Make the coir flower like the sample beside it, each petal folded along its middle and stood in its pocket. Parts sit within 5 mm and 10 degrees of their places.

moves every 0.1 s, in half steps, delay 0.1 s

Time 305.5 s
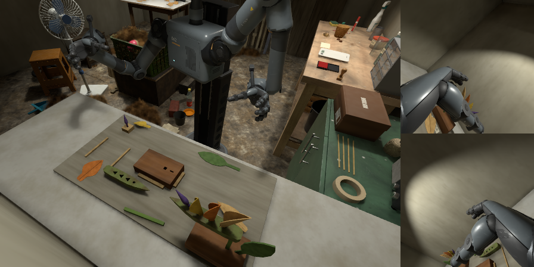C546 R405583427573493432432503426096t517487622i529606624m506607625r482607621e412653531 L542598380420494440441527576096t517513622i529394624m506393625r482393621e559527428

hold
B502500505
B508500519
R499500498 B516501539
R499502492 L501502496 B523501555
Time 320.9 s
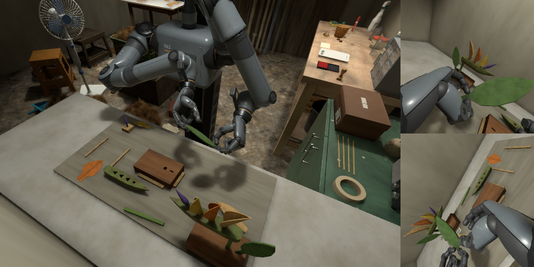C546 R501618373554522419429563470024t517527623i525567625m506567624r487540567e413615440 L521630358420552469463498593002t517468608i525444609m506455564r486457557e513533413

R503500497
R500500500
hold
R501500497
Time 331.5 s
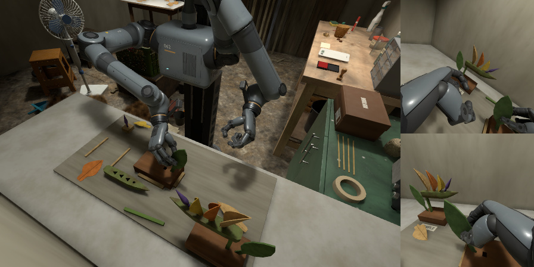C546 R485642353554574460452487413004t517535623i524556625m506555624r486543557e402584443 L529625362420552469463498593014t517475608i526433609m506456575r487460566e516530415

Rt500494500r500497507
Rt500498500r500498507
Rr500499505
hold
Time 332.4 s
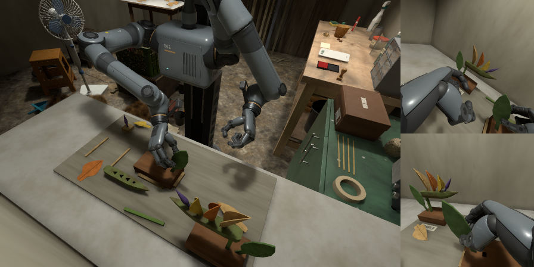C546 R485642353554574460452487413020t517529623i525565625m506565624r487540566e402584443 L529625361420552469463498593014t517475608i526433609m506456575r487460566e516530415

R456464512509502489500
R448466508518506477500
R452484494527510466500
R460502481533514458500
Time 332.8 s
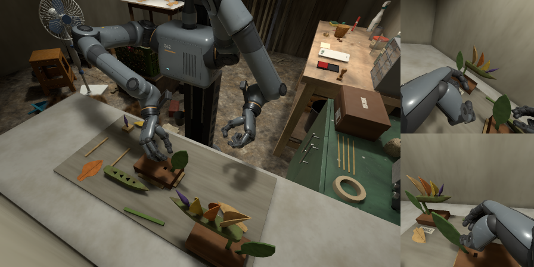C546 R476635355559572463450497414020t517529623i525565625m506565624r487540566e394579449 L529625362420552470463498593014t517475608i526433609m506456575r487460566e516530415

R465512478534516455500
R470512478533518454500
R473512481531520454500
R474512485532522456500
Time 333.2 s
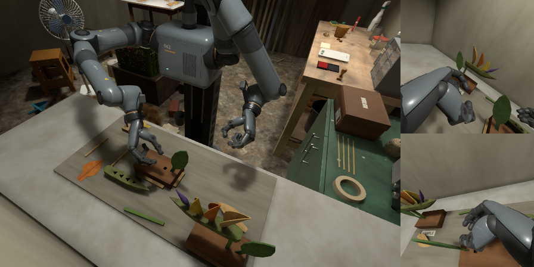C546 R469636351577558472445535424020t517529623i525565625m506565624r487540566e390586451 L529625361420552470463498593014t517475608i526433609m506456575r487460566e516530415

R477514488532522456500
R480512490530524455500
R480512490530526457500
R482512489530528457500
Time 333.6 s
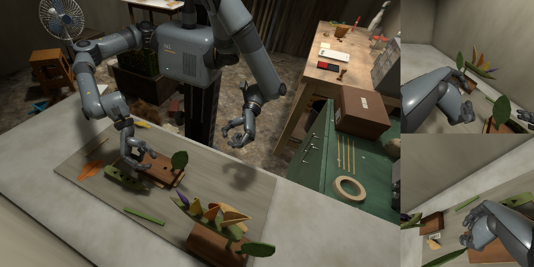C546 R464638348588536469452569446020t517529623i525565625m506565624r487540566e389597453 L529625361420552469463498593014t517475608i526433609m506456575r487460566e516530415

R485512492528530457500
R487510494528530457500
R487510494528530457500
R487512494527530460500
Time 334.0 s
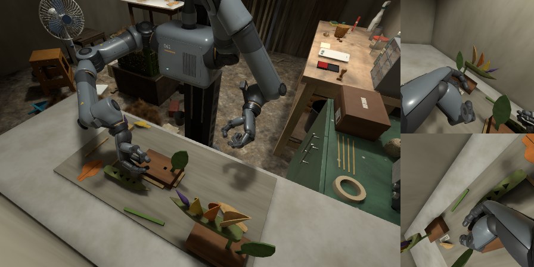C546 R461640346588516455470591473020t517529623i525565625m506565624r487540566e389604454 L529625361420552469463498593014t517475608i526433609m506456575r487460566e516530415

R489510493527532460500
R491508492527534460500
R492508494527534460500
R492508494525534460500
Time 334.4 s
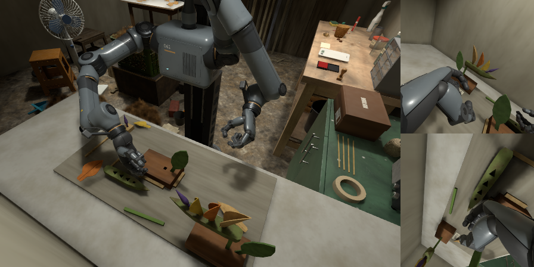C546 R458642344577501436497600498020t517529623i525565625m506565624r487540566e389610456 L529625361420552469463498593014t517475608i526433609m506456575r487460566e516530415

R492506494525536460500
R494504494525536460500
R496506493523536461500
R495506491523538461500
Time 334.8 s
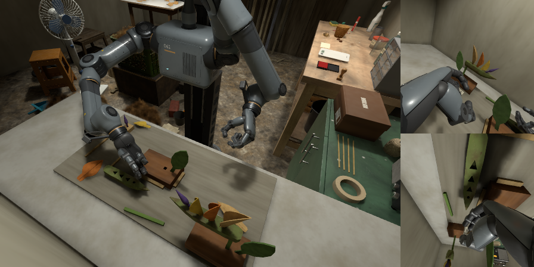C546 R456643341556495417529595513020t517529623i525565625m506565624r487540566e388612458 L529625361420552469463498593014t517475608i526433609m506456575r487460566e516530415

R495504491523538461500
R495502491523538461500e498480494
R495504491523538461500
R494502489522540464500
